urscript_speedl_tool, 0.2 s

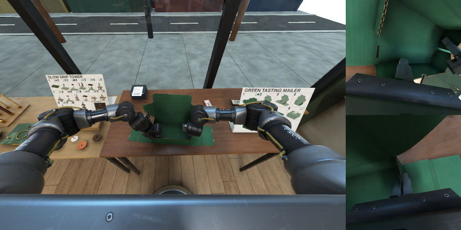R 111 666 410, 3 85 53, 100 0 -6, 3. L -72 650 336, 46 88 5, 89 -46 -4, 0. Base. Head 0 52. Camera 696, 0 79 62, 100 0 0

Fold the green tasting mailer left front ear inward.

speedl(in_tool([0.000, 0.000, 0.000, 0.00, 0.00, 0.00]), a=5) # right
rq_move(255) # right
speedl(in_tool([0.075, 0.080, -0.030, -0.01, 0.23, 0.01]), a=5) # left
rq_move(254) # left
set_base([0.000, 0.000, 0.00])
set_head([0.00, 0.00])
